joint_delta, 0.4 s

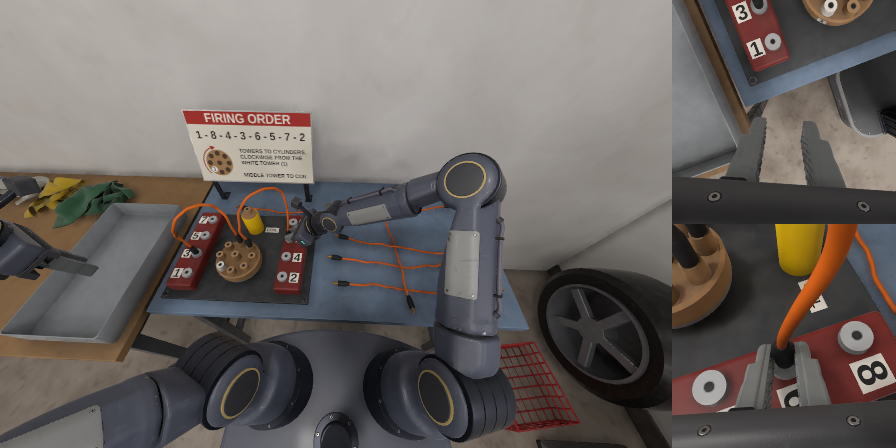R joints -10 58 27 99 -41 7 -16, 461 176 86, 19 69 -70, 97 -26 1, 17. L joints -20 -28 -47 95 -29 88 -57, 217 499 312, 18 -9 -98, -43 -90 0, 28. Torso joints 494. Base. Head 3 53. Camera 45 5 700, 60 3 -80, 5 -100 0

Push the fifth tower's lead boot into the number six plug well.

R485515479490499502503484 L499502499498501501499500 B500500500
